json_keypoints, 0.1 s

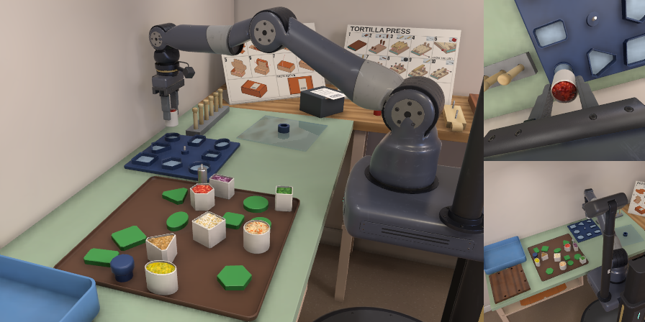R 723 -124 97, 0 0 -100, 0 100 0, 39. Base. Camera 112 972 537, 30 -85 -44, -94 -33 0
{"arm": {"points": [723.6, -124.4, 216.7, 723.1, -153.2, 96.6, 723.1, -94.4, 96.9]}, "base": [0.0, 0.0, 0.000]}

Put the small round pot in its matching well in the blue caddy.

{"arm": {"points": [724.5, -125.6, 212.5, 724.4, -148.1, 92.5, 724.5, -102.4, 92.6]}}
